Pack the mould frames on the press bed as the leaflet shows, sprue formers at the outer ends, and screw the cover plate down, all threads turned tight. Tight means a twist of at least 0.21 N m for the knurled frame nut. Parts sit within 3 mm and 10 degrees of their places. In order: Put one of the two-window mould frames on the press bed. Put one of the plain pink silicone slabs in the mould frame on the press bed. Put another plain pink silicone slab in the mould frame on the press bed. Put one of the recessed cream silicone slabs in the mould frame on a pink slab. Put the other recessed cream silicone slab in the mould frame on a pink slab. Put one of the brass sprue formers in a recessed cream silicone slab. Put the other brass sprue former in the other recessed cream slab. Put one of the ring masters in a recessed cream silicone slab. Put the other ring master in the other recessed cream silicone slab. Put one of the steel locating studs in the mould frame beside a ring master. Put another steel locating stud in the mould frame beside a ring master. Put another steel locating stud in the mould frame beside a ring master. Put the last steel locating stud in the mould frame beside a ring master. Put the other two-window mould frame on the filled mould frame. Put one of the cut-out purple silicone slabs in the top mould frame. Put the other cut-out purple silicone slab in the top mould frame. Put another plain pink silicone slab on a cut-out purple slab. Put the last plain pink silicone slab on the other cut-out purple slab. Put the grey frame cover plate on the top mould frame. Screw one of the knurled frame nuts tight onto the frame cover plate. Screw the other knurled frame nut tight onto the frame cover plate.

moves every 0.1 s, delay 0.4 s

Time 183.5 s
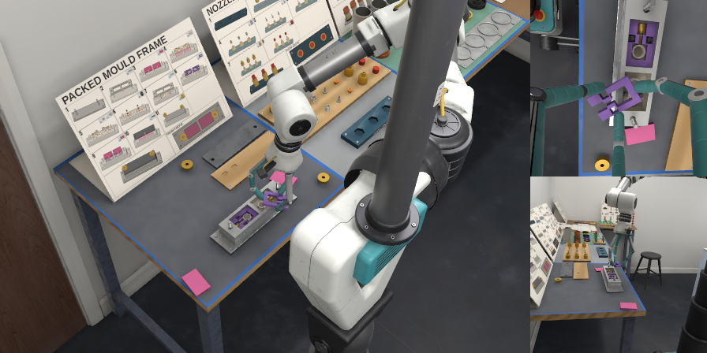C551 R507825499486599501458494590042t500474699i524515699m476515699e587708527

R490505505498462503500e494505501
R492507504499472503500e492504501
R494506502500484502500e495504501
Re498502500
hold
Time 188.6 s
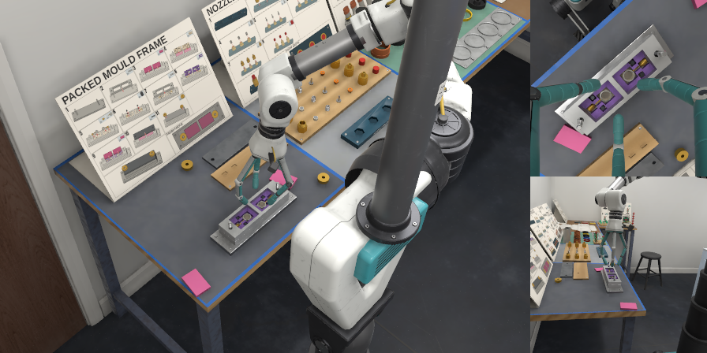C551 R496822497485598489411491545054t500467699i529517699m471517699e583708528

R452500441500555494500
R452504442499555494500
R457515447498553494500
R463529454497549495500
R474539467497537497500
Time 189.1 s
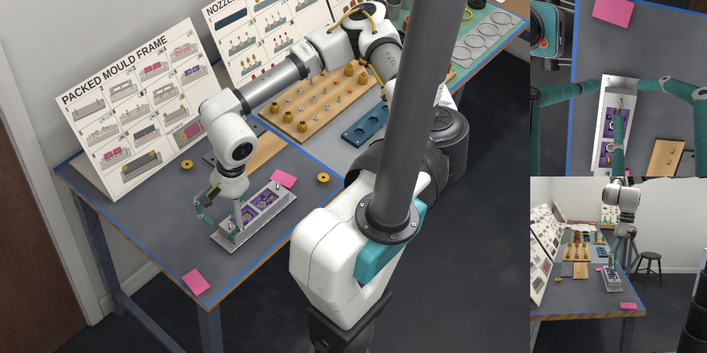C551 R479821477490600500457496590054t500467699i529517699m471516699e554722526

R485541480499521499500
R494531491
R499517497
hold
R500500499
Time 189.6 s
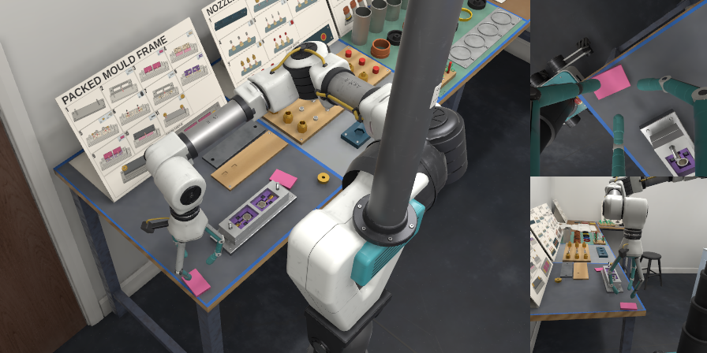C551 R461831455501600500533499594054t500467699i529517699m471516699e526737513

hold
hold
R500502499
R500506500499501501500
R500509500
R501510500
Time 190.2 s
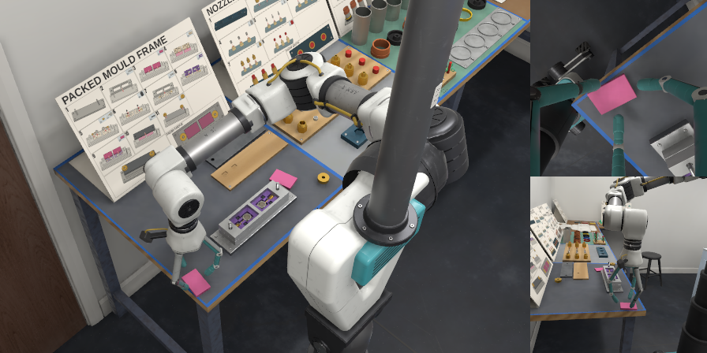C551 R460837454501600500537499593054t500467699i529517699m471516699e524742510

R500509499
R500508499
R500505498
hold
hold
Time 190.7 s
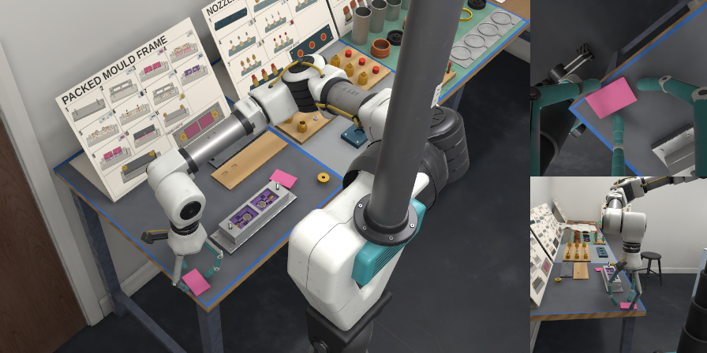C551 R460841454500600499537501593054t500467699i529517699m471516699e525743510

Ri501500501
Rt500505501i496497501m504497501
Rt500511500i491494500m509494500
Rt500512500i490494500m510494500
Rt500502500i489494500m500500499
Rt500503499i499500500m503497499
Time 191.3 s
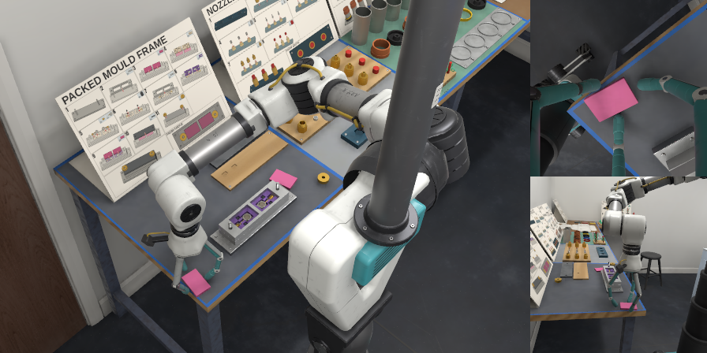C551 R460842454500600500538500593054t500467699i529517699m472517699e525744509

Rt500507498i495497498m510493498
R501501499m512492497
R500499499t500508498i494496498m511493498
R500497499
R500494499m509493498
R501484500501502500500m509492497
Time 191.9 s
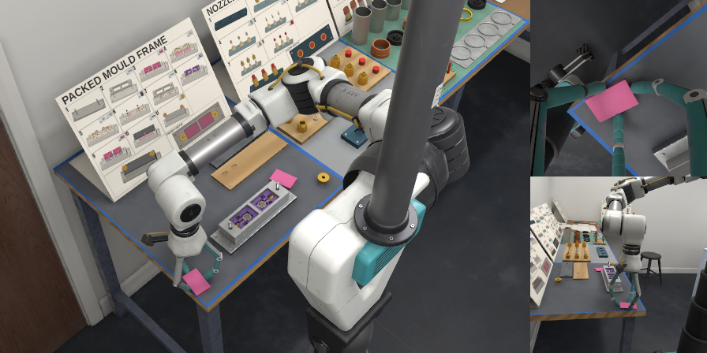C551 R460842454500600500538501593041t500474700i521513699m474516699e525744509

R503471502501505501500t500505499i497499499m506493498
R509461510502515501500
R517457520504529502500i496499499m507493498
R526461530505540502500t500506499i495498499m509492498
R531468537506545502500t500507498
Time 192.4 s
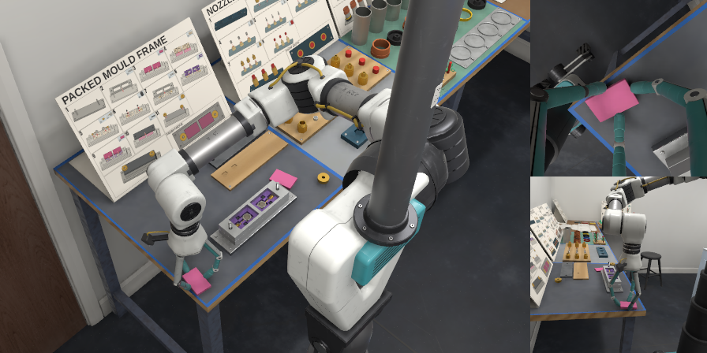C551 R461840454500600500538500593039t500475699i521512699m475516699e525743510

R534476542507546500500i494497498
R535481544507546499500e537487517
R535485545507547498500
R535487545507547498500i496497499
R534496544507546497500
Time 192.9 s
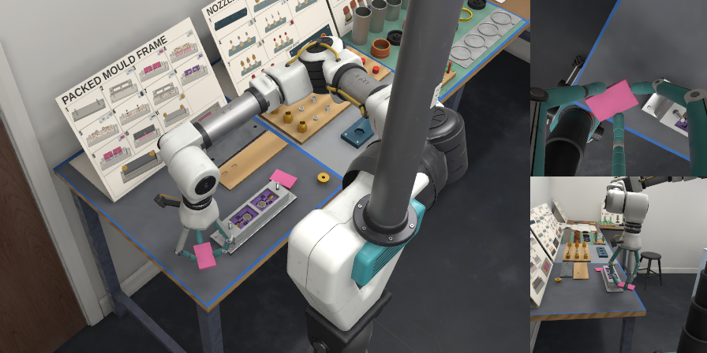C551 R467826462498600504568498574040t500475700i521513699m474515700e535736518

R531509541506543496500
R524522532505533496500
R515529519503519497500
R507524508
R503514501
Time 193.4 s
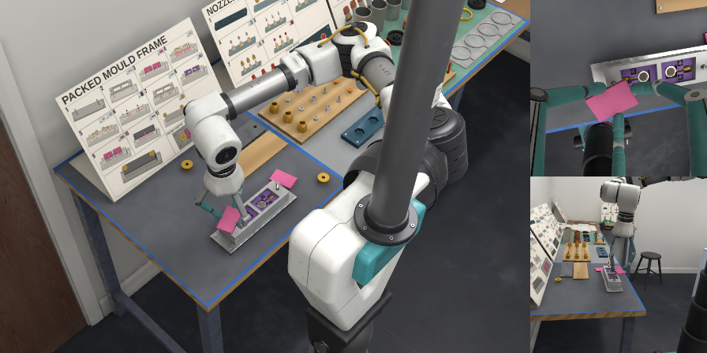C551 R484818484506599514600493506039t500475699i520512699m474515700e551732524

hold
hold
hold
R499499500498500501500
R499500501496499501500
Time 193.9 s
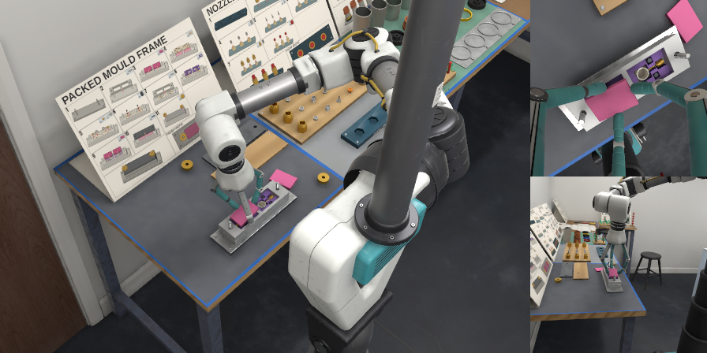C551 R491828493515598514596489476039t500475699i520512699m474515700e556736523

R499502501
R500503499
R499504498
R499503498
R499502498
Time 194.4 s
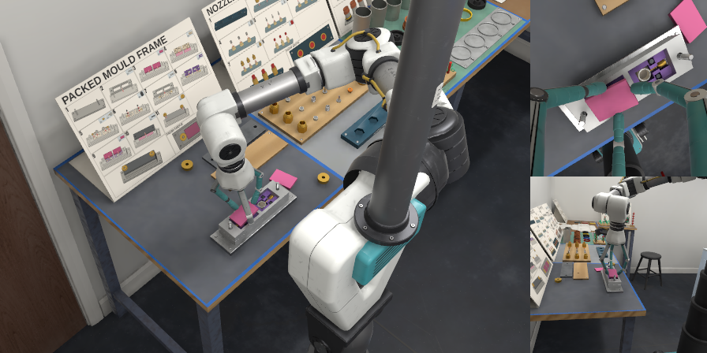C551 R491828494514598512597489477039t500475699i520512699m474515700e558736523

R499501498
hold
hold
R500499498
Rm510492497
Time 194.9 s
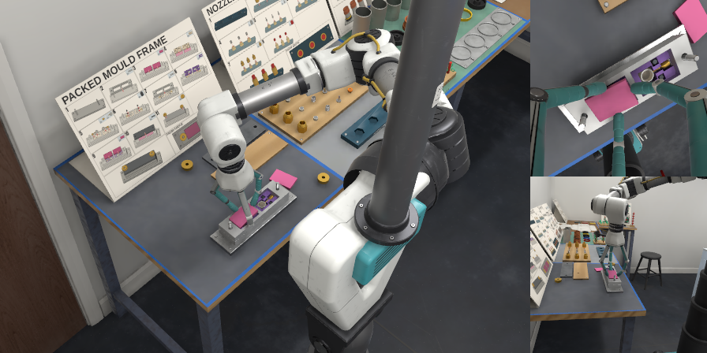C551 R490830494513598511597489477039t500475699i520512699m474515700e558737523

hold
Rt500505499i497498500m507494498
Rt500502500i499499500m502498500
Rt500499500i501500500m499500500
Ri501501500m499500500
Rt500498500i501501500m498501500
Rt500497500i502501500m498501500
Rt500493500i505503500m495502500
Rt500492500i505503500
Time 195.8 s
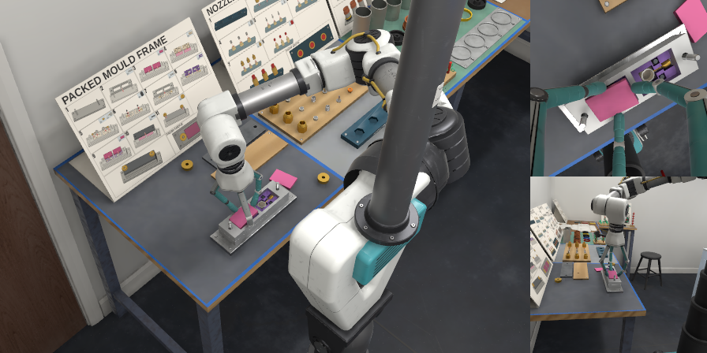C551 R490830493513598511597489477042t500474699i522513699m473516700e558737523

Rt500493500i504502500m496501499
Rt500498500
Rt500501500i501500500m498500500
R500497499i501500500m501500500
R500495499m503499500
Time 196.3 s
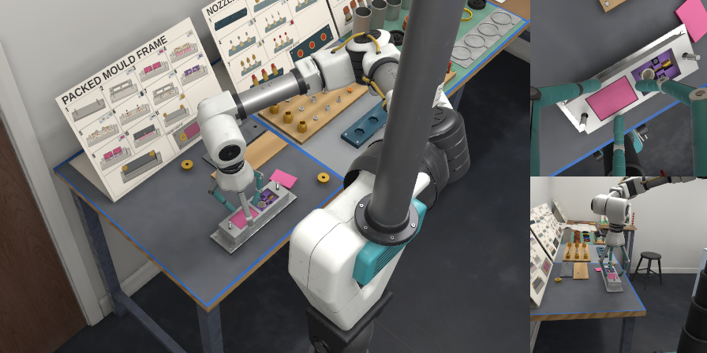C551 R490830493513598511597489477054t500466699i527516699m470518700e558737523

R500491499m503498500
R500489498
R500491498
hold
hold
hold
